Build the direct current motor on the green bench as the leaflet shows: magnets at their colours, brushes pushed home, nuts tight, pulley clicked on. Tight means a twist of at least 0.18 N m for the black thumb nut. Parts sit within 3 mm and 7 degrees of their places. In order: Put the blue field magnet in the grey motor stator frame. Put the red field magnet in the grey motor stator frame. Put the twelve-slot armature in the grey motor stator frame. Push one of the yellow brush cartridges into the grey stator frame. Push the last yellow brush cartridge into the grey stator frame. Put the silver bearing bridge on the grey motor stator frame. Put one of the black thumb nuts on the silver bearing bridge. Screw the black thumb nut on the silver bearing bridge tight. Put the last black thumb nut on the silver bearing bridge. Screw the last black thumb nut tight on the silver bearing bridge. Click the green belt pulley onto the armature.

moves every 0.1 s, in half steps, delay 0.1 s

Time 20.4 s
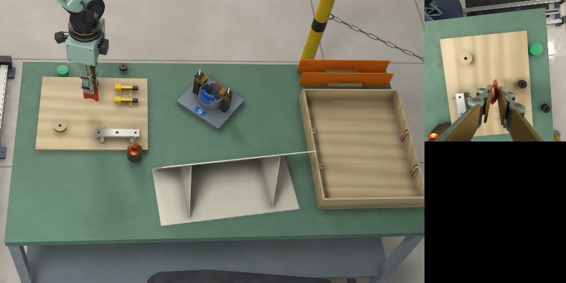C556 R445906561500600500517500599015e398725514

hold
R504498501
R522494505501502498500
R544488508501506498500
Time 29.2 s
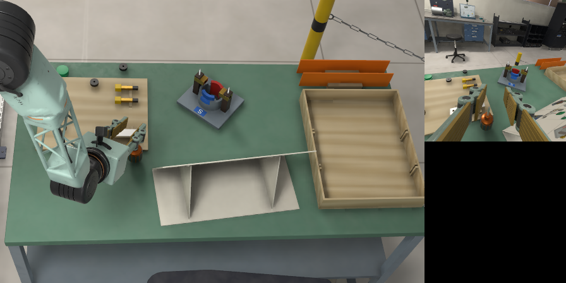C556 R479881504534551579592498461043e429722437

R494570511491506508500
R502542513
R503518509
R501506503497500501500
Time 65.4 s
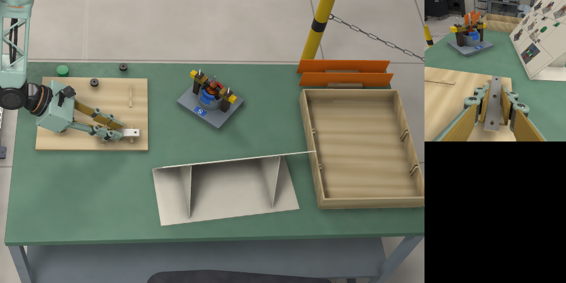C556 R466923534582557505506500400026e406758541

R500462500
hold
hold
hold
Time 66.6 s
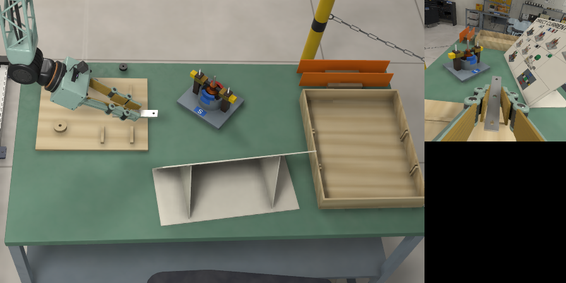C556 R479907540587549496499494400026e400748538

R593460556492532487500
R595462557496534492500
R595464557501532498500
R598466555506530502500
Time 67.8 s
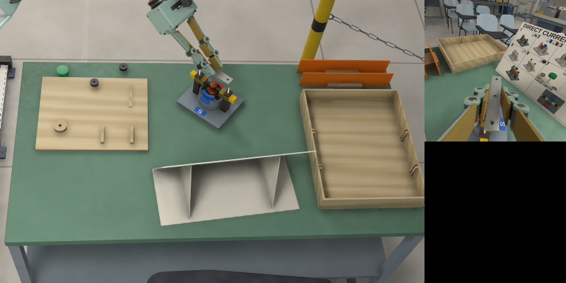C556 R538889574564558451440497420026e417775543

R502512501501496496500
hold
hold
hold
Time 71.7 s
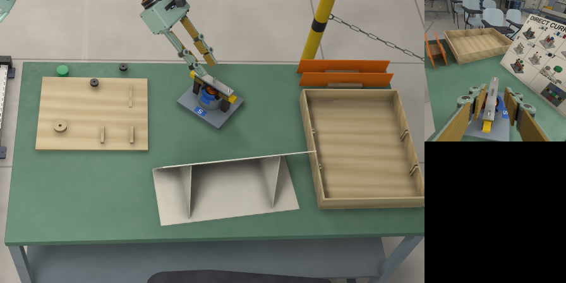C556 R532893578565561455445497417044e414772544

R401514537505482550500
R399518538508478553500
R399520538512476554500
R398522536516474554500
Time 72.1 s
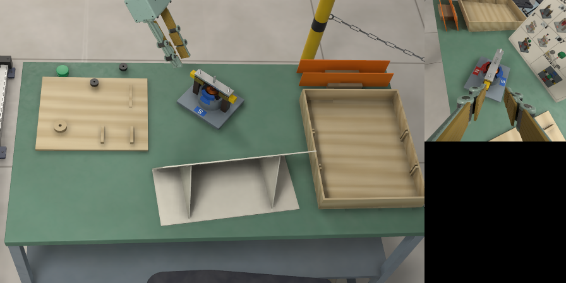C556 R509895587548581466463484409044e408760542

R400526536519474552500
R400528536521474551500
R401530539522474547500
R402532535522474541500
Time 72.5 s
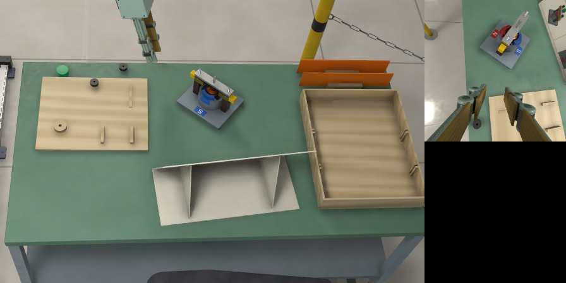C556 R489900595524595483486486402044e405752537

R407538535522476537500
R412544532518478533500
R433546524515484526500
R462546513510492516500
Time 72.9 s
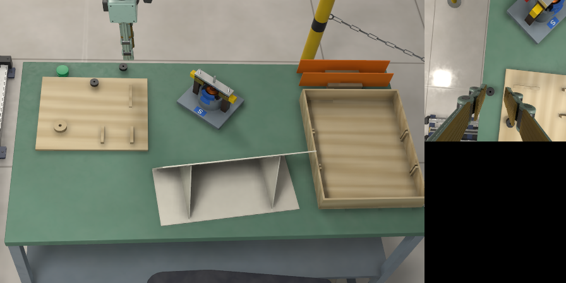C556 R472907601508600495503495400044e405749535

R488534504505498510500
R500520500
hold
hold
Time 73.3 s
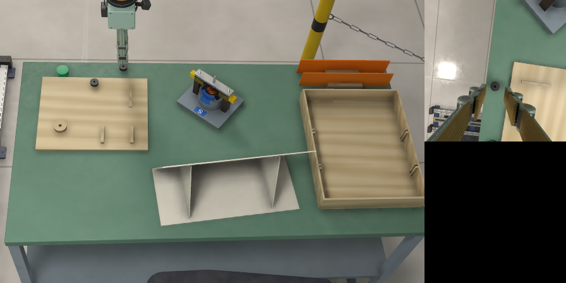C556 R467914603501600499507499400044e407753536

R500500500502500501500
hold
hold
R500520500
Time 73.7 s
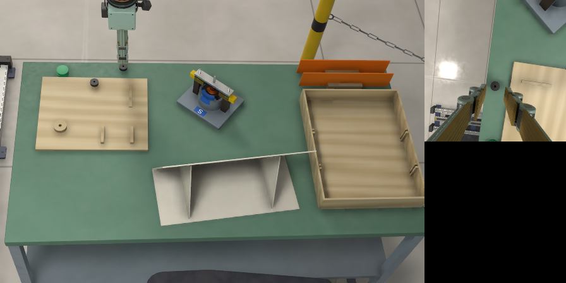C556 R467914603500600500507500400044e408753535

R498542499
R497562501
R499564502
R500554500
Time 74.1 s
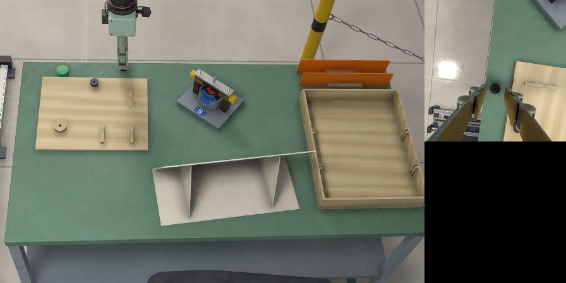C556 R467922603500600500507500400044e409757537

R500538500
R498516499
hold
hold
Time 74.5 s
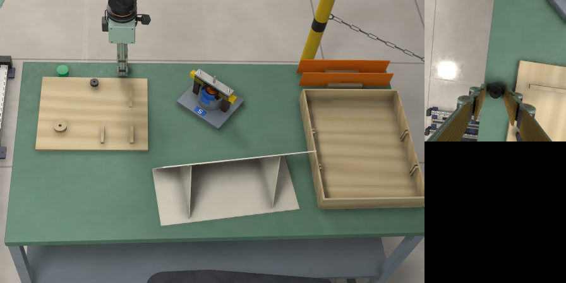C556 R467929603500600500507500400044e411762540

hold
hold
R500500500500500500471
hold
hold
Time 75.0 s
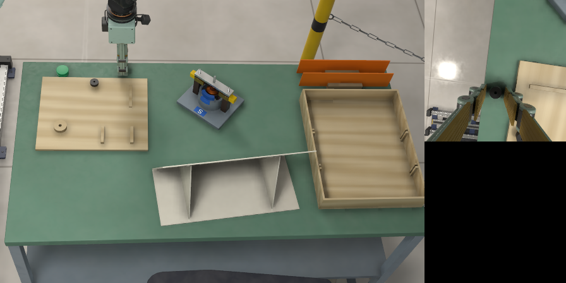C556 R467929603500600500507500400044e411762540

hold
hold
hold
R500496500
R500480500
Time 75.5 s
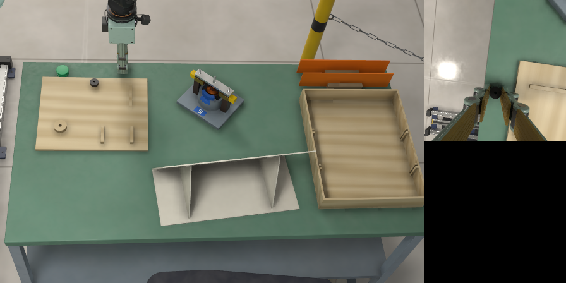C556 R467929603500600500507500400027e411762540

R500460500
R500450500
R500456500
R500474500
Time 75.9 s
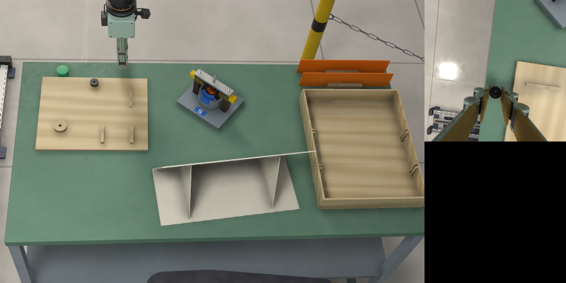C556 R467921603501600501507500400027e409757538

R500490500
hold
hold
R512484496500498500500
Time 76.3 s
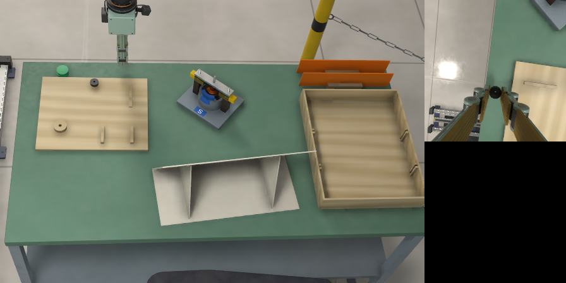C556 R467919603500600500507500400027e409756537

R527468490501496498500
R552450481502494501500
R573446476502490501500
R590446471499488502500
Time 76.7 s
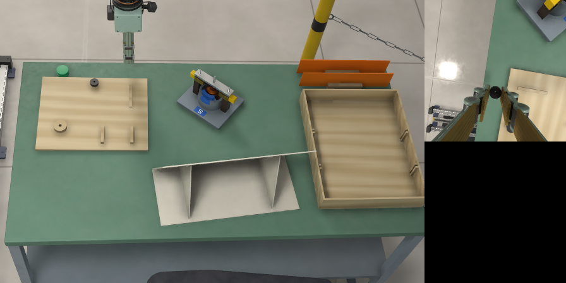C556 R474912600501600501511501401027e410753534

R594448470497486501500
R597452469498484499500
R597454469498482499500
R597456467498482499500
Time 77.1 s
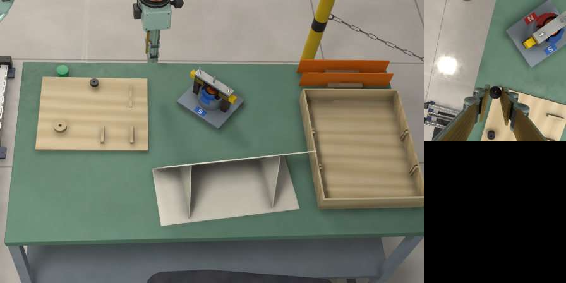C556 R491903595499600500520500402027e418755527

R599458467498482499500
R599462467501484498500
R602466466501484496500
R602474466501488496500
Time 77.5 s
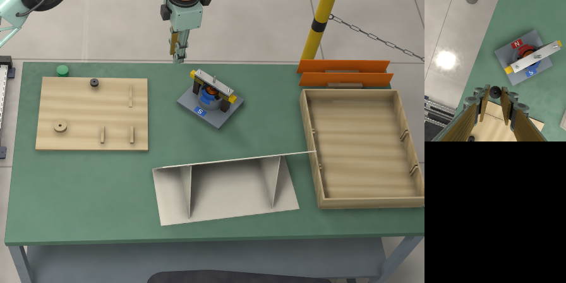C556 R513892587498600500533500406027e428761521

R594488470501490496500
R562510478
R528530492
R506528500
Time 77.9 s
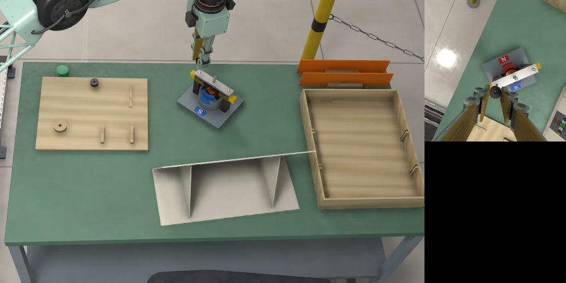C556 R528890582498600500539501408027e437770517

R502514501
hold
hold
hold
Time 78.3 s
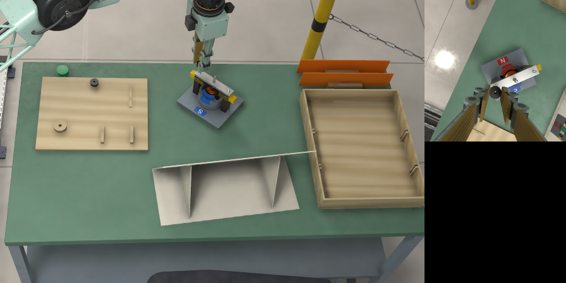C556 R529894582500600500539500408027e437771517

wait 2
R500510500
R500518500500498500500
R500522500
R501516498
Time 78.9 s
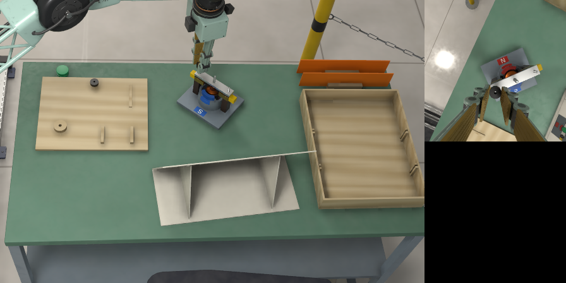C556 R529896582500600500539500408027e438772518

hold
hold
hold
R500508500
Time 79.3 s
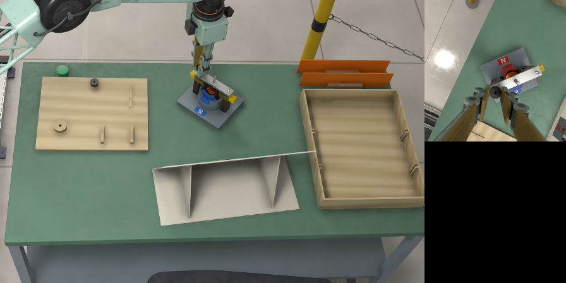C556 R529898581500600500539500408027e438773518

R500514500
R500516500
R500512500500506500500
R500508500500534500500
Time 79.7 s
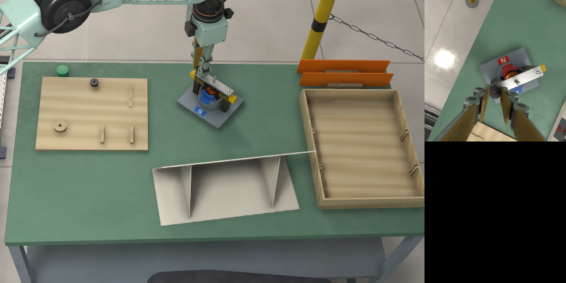C556 R529900581500600500539500408027e439774518

R500504500500566500500
R500504500500582500500
R500504500500586500500
R501504498500586500500
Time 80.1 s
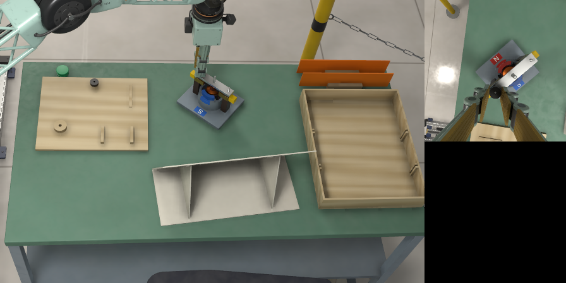C556 R529900582500600500502500400027e438774518

R501504498500586500500
R501504498500586500500
R501504498500586500500
R501504498500586500500
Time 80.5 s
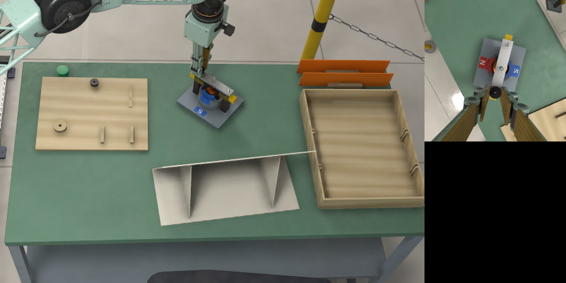C556 R529900582500600500451500413027e438774518

R499504496500586500500
R499504496500586500500
R499504496499586502500
R499502496499586502500
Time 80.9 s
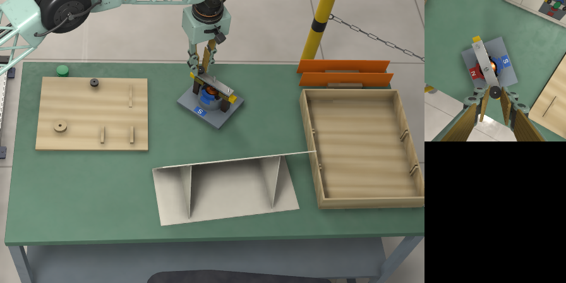C556 R529900582501600501407501464027e438774518

R497502495499586502500
R497502497500586500500
R498502499499586502500
R498502499499586502500
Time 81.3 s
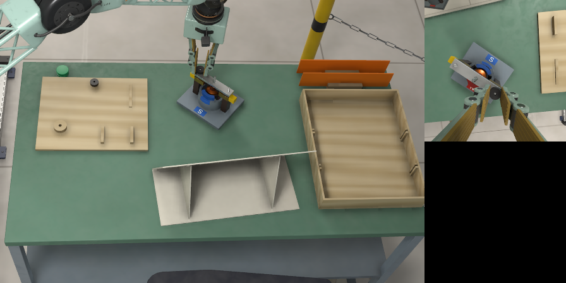C556 R529900581501600501403500524025e439774518

R498502499499586502500
R498502499499586502500
R498502499499584502500
R498502499499584502500
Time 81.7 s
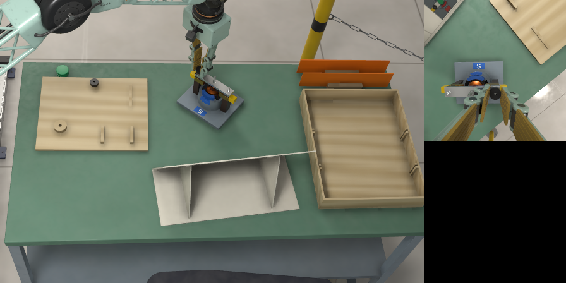C556 R529900582500600500434500575025e439774518

R498502499499586502500
R498502499501586503500
R498502499502586501500
R498502499500586500500
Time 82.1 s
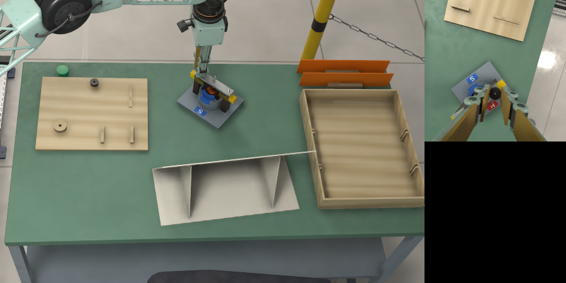C556 R529901582500600500489500599025e439774518

R498502499499584502500
R498502499501584503500
R498502499502586501500
R498502499500586500500
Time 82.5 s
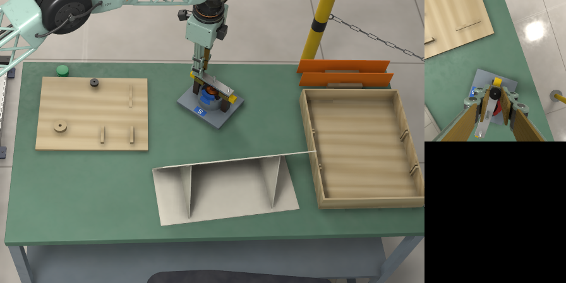C556 R529901582500600500541500591025e439774518

R498502499500584500500
R498502499499584502500
R498502499499586502500
R499502497500586500500
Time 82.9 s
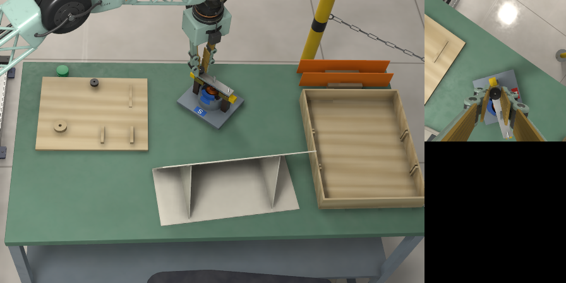C556 R529901582501600500586499551025e439774518

R496502499500586500500
R496502499500584500500
R496502499500584500500
R497502497501586503500
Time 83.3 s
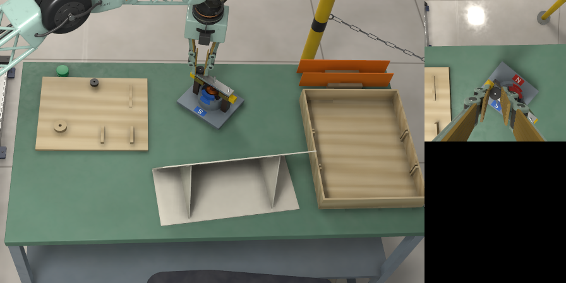C556 R529901582501600500599499485025e439774518

R497500497501586503500
R496500499499564502500
R496500499499530502500
R496500499499508502500
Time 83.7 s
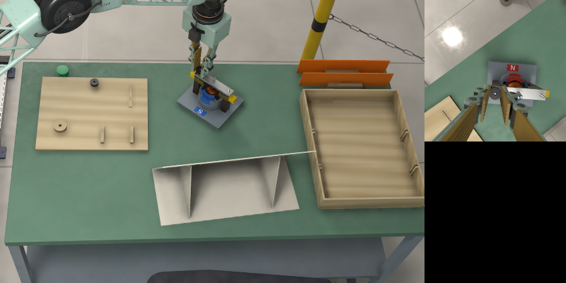C556 R530901582501600501578500437025e438774518

hold
hold
R496500499499498502515
R496500499499498502512
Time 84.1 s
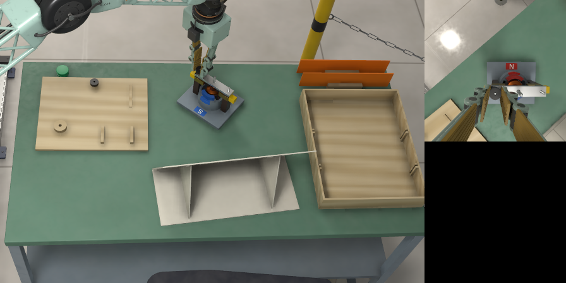C556 R530901582501600501573500432025e439774518

hold
R500500500500500500500
hold
R500500500500478500500
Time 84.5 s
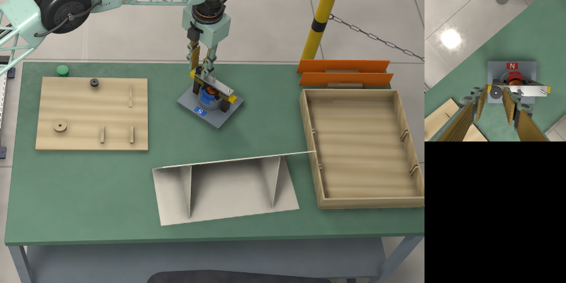C556 R529901581500600500573500432038e439774518

R500500500500446500500
R503500499500422500500
R502500501500416500500
R500500500500414500500
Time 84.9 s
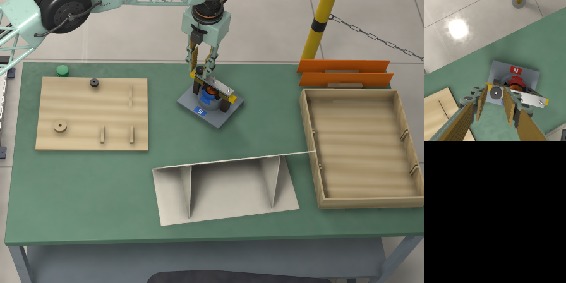C556 R529901581500600500587500451038e439774518

R500500500500416500500
R500500500500416500500
R500500500500416500500
R500500500500414500500
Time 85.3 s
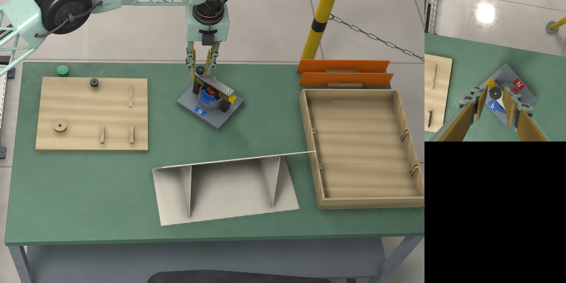C556 R529901581500600500599500511038e439774518

R500500500500414500500
R500500500500416500500
R500500500500416500500
R500500500500416500500
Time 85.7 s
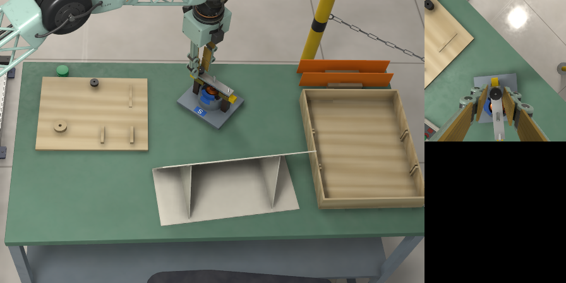C556 R529901582500600500570500571038e439774518

R500500500500416500500
R500500500500416500500
R500500500500416500500
R500500500500414500500
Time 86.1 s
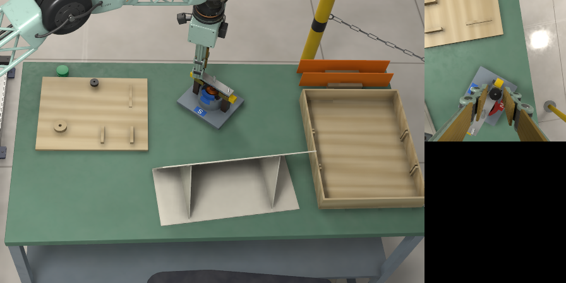C556 R529901582500600500517500599038e439774518

R500500500500414500500
R502500501500416500500
R502500501500416500500
R500500500500416500500
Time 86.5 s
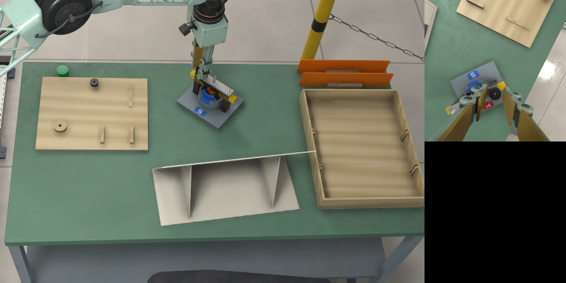C556 R529901582499600500457500590038e439775518

R500500500500416500500
R500500500500416500500
R500500500500414500500
R500498500500414500500
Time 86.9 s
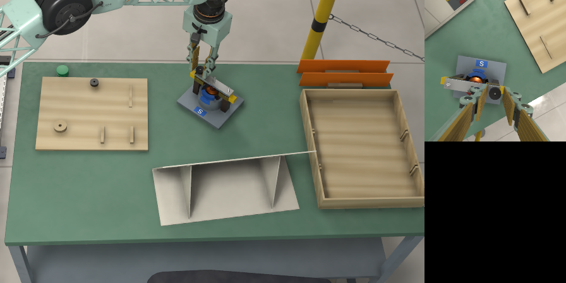C556 R529901582499600500413500549038e439775518

R500500500500416500500
R500500500500416500500
R500500500500416500500
R500500500500416500500
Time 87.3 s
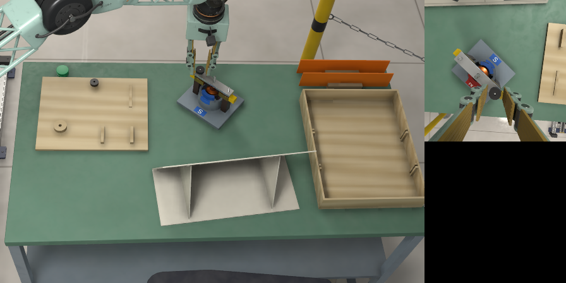C556 R529901582500600499400500498038e439775518

R500500500500416500500
R500500500500416500500
R500500500502414501500
R500500500502416501500
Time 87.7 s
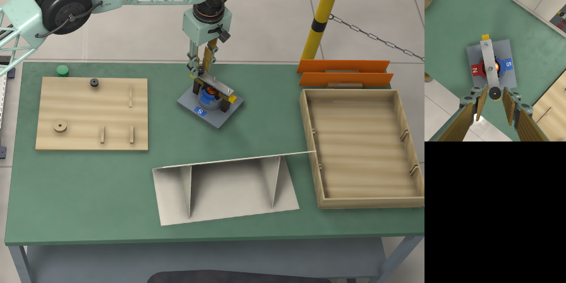C556 R529901582500600499424500435038e439775518

R503500499500416500500
R502498501500416500500
R500502500500416500500
R500500500500436500500
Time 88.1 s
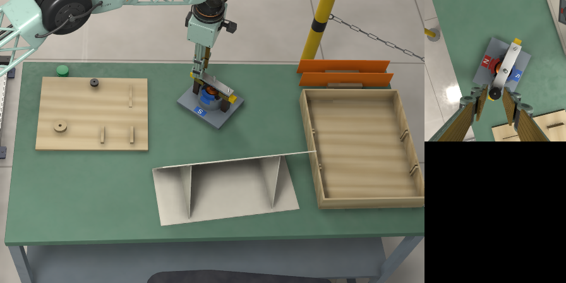C556 R530900582500600500468500405038e439775518

R500500500501468498500
hold
hold
R500500500500502500478
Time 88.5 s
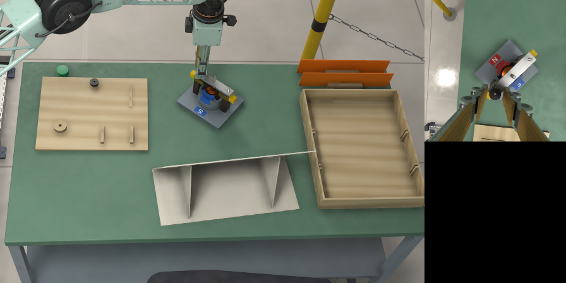C556 R530901582501600500504500400038e439774518

hold
hold
hold
hold
